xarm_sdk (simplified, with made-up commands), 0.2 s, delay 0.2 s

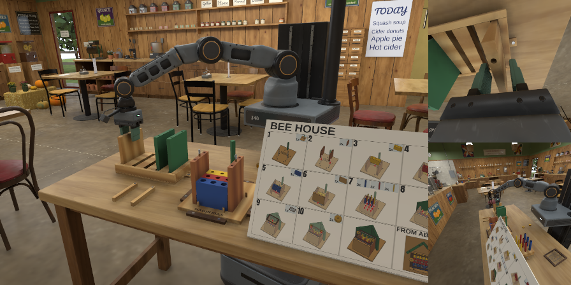R 566 -365 125, 0 1 -100, 23 -97 -1, 37. Base. Camera 1210 562 468, -74 -59 -33, -62 78 -3
arm.set_servo_cartesian([566.4, -365.2, 124.6, -179.7, 0.1, 13.3])
arm.set_gripper_position(331)
base.move(0.0, 0.0, 0.0)

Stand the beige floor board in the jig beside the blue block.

arm.set_servo_cartesian([566.4, -365.6, 124.9, -179.7, 0.1, 13.3])
arm.set_gripper_position(69)
